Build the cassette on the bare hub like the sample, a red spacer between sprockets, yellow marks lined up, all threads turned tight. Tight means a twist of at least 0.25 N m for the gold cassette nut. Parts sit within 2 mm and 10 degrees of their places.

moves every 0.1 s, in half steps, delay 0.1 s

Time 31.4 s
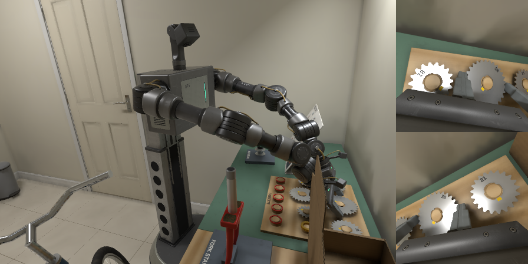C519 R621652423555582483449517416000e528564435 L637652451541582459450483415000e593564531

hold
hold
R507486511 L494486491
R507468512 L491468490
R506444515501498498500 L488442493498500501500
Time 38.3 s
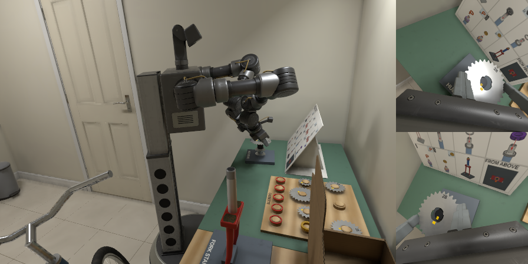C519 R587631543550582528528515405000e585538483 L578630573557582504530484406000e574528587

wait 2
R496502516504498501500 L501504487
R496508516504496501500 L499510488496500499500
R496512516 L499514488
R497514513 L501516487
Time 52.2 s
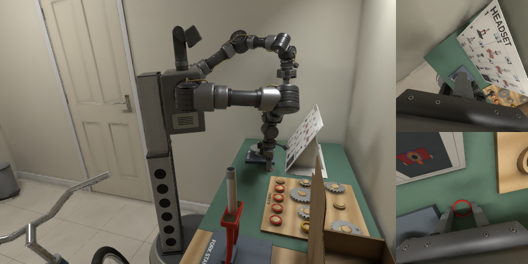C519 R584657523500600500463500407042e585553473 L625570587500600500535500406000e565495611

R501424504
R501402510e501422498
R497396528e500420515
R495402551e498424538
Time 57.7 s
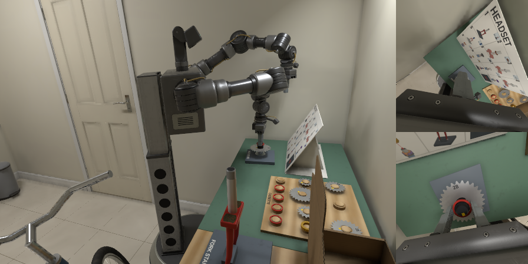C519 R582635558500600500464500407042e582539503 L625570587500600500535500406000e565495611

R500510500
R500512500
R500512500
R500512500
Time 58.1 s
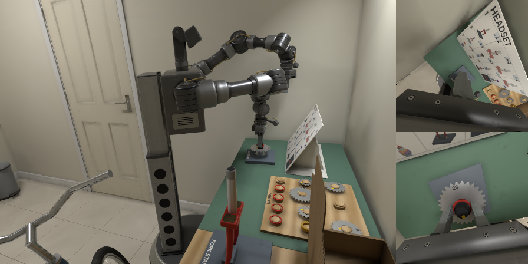C519 R582637558500600500464500407042e582540503 L625570587500600500535500406000e565495611

R500512500
R500512500
R500512500
R500508500
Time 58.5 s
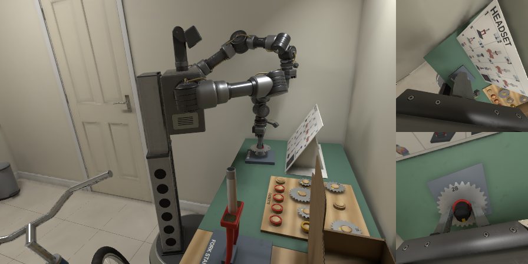C519 R582640558500600500464500407042e582542504 L625570587500600500535500406000e565495611

hold
hold
R500502500500500500540
R500502500500500500540
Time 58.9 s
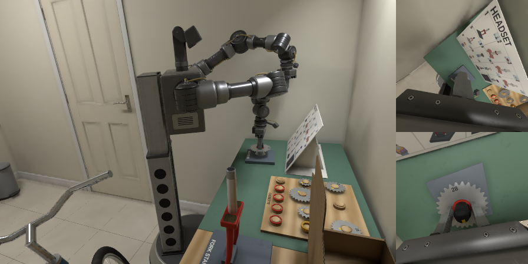C519 R582640558500600500464500407042e582543504 L625570587500600500535500406000e565495611

R500502500500500500540
R500502500500500500540
R500502500500500500540
R500502500500500500537
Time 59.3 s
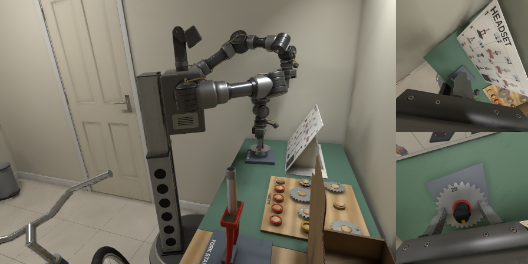C519 R582640558500600500464500407081e582543504 L625570587500600500535500406000e565495611

hold
hold
hold
hold
R502490499
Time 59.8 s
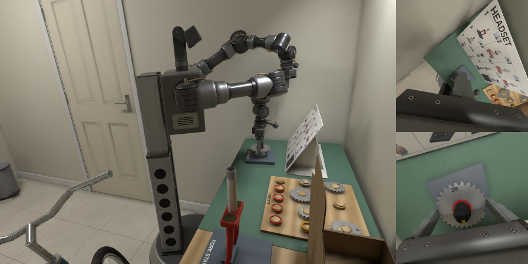C519 R582640558500600500464500407109e582543504 L625570587500600500535500406000e565495611

R501460496
R506436482500502500500
R513436447500506500500
R521450414500508500500
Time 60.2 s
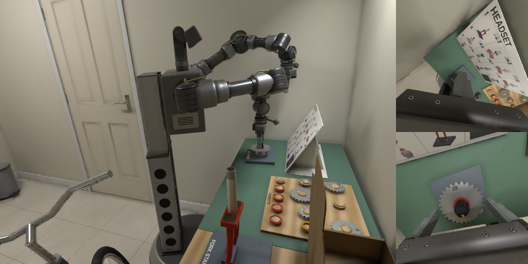C519 R582634557500600500463500407109e583538502 L625570587500600500535500406000e565495611

R526466394500510500500e508466398
R526478389501510502500e503472394
R525480390501512502500
R521478391498514501500
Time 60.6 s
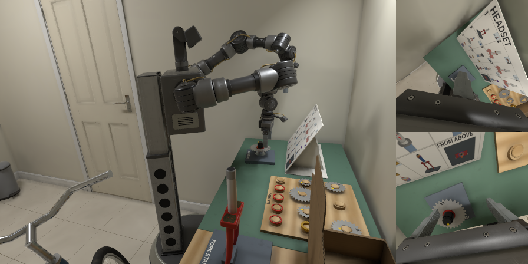C519 R587626537500600500457500410109e584531482 L625570587500600500535500406000e565495611

R521478391498516501500
R520480387500516500500
R517486386500516500500
R515494386498516501500e470490402
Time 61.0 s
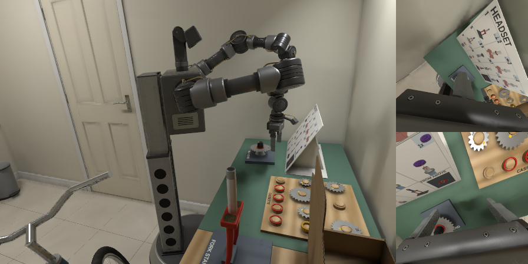C519 R592621512500600500447501415109e580528454 L625570587500600500535500406000e565495611

R513504387498518501500e466494410
R512510391500516500500
R512518389500516500500
R514526389500516500500
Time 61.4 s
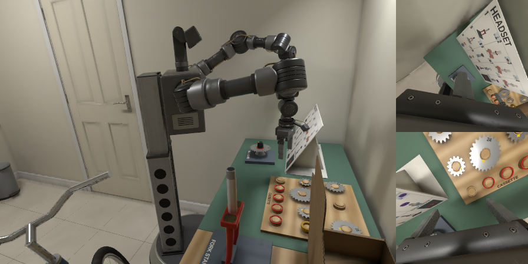C519 R595622489500600500437500422109e572528435 L625570587500600500535500406000e565495610

R515536393500516500500
R516544398498514501500
R517556407498512501500
R515558424499512498500e479532468
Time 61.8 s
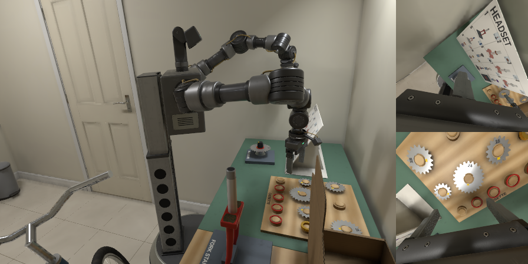C519 R598630467499600500429500429109e565535422 L625570587500600500535500406000e565495610

R510554446499512498500
R506544469499510498500
R503534487500506500500
R501520496500504500500
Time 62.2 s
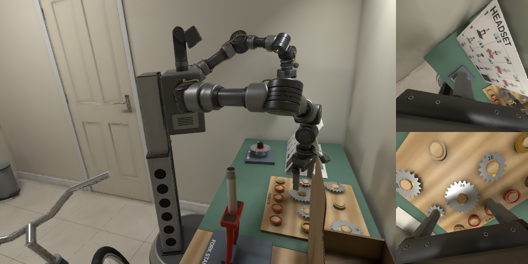C519 R600641457500600500424500435109e564540420 L625570587500600500535500406000e565495611

R500508500
hold
hold
R500500500
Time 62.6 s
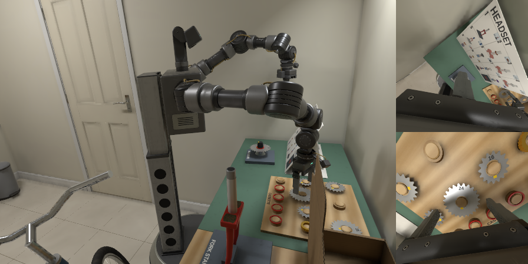C519 R601642457500600500423500436109e564541420 L625570587500600500535500406000e565495611

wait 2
R501518504e508506508 Le504492507
R501536504e513516511
R499542504
R499536502
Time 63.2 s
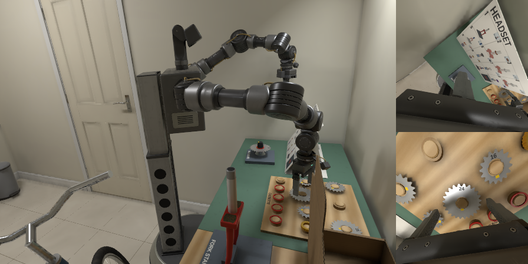C519 R601646457500600500423500436109e565542421 L625569587500600500535500406000e565494611

R500522500499502498500
R499514498
R500506500
hold
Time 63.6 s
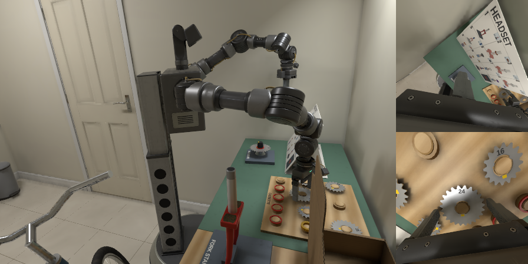C519 R601652457500600500423500437109e566546422 L625570587500600500535500406000e565494611

hold
hold
hold
R498500501500500500478
hold
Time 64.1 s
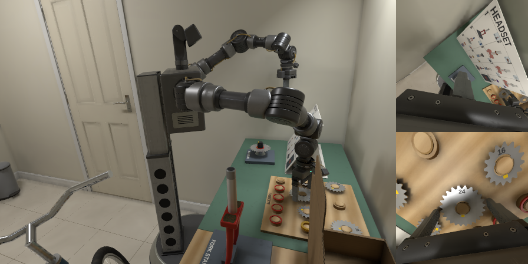C519 R601652457500600500423500436109e566546422 L625570587500600500535500406000e565494611

hold
R500498500
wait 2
R500486500500498500500
R501462502500496500500
